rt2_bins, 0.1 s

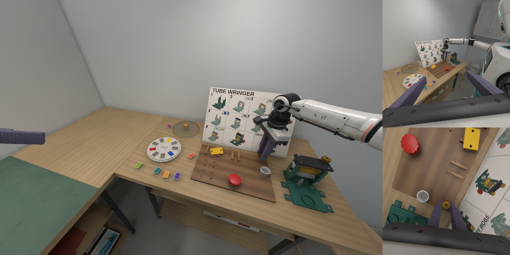R 594 -273 42, 0 0 -100, 100 9 0, 24. L 261 299 341, 44 -82 -38, -80 -54 25, 128. Base. Camera 157 9 489, 81 9 -58, 11 -99 0

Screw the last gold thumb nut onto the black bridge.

0 125 125 139 128 128 142 254 128 128 128 128 128 128 0 128 128 128
